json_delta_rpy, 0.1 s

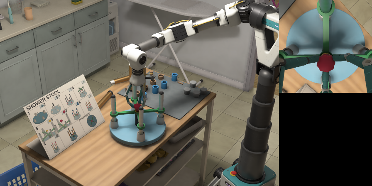R 652 -314 162, 0 0 -100, 82 57 0, 33, tips 0 -22 198, 20 12 199, -20 12 198. Base. Camera 1615 1197 1383, -46 -71 -54, -84 54 0

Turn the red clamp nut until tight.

{"arm": {"grip": 0.17, "thumb": {"thumb_x": 0.0, "thumb_y": -32.9, "thumb_z": 12.2}, "index": {"index_x": 42.4, "index_y": 24.3, "index_z": 20.9}, "middle": {"middle_x": -43.4, "middle_y": 23.2, "middle_z": 21.6}}}
